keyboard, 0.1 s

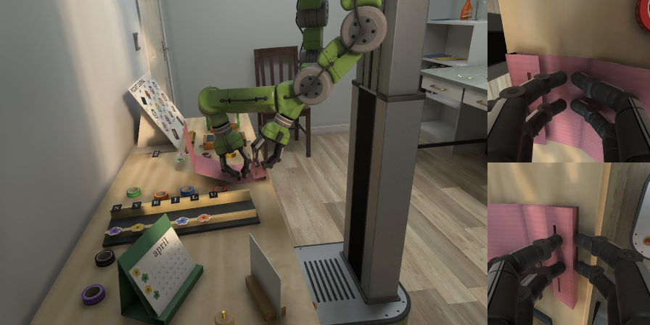R 24 481 1094, -51 86 -6, 85 51 11, 12, tips 19 -14 146, 18 14 146, -18 14 147, -18 -12 147. L -44 485 1029, 27 96 3, -95 27 -12, 3, tips 18 9 146, 18 -10 146, -18 -10 146, -18 10 146. Base. Camera 503, -3 40 92, 100 7 0

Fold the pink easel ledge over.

R> f1 w1 L> z13
